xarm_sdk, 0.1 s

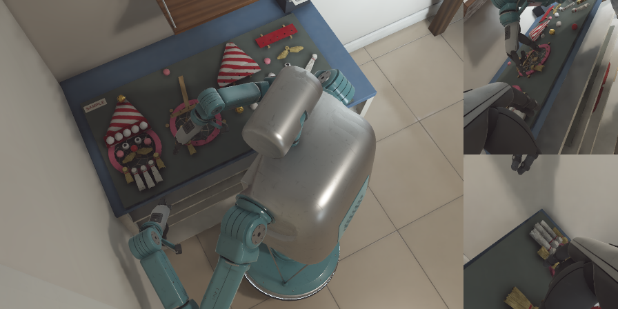R 438 32 66, 2 -2 -100, 47 88 -1, 72, tips 16 -12 123, 16 105 124, 6 44 75. L 330 310 107, 0 0 -100, -50 87 0, 96, tips 15 12 123, 21 -106 124, 4 -106 125. Base. Camera -78 497 1553, 23 -32 -92, -84 -55 -2
right.set_servo_cartesian([438.4, 31.6, 65.8, -179.6, 1.8, 151.9])
right.set_gripper_position(636)
right.move_thumb(15.5, -12.4, 123.0)
right.move_index(15.6, 105.3, 123.8)
right.move_middle(5.8, 43.7, 74.9)
left.set_servo_cartesian([329.7, 309.6, 107.0, -179.9, 0.0, -150.0])
left.set_gripper_position(850)
left.move_thumb(15.2, 12.0, 123.1)
left.move_index(21.2, -105.7, 124.2)
left.move_middle(4.1, -106.2, 125.3)
base.move(0.0, 0.0, 0.0)

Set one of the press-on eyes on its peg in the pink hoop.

right.set_servo_cartesian([439.1, 25.2, 69.8, -179.6, 1.8, 151.9])
right.set_gripper_position(616)
right.move_thumb(15.5, -11.4, 123.0)
right.move_index(15.6, 100.3, 124.8)
right.move_middle(5.8, 43.6, 74.7)
left.set_servo_cartesian([329.7, 309.5, 107.3, -179.9, 0.0, -150.0])
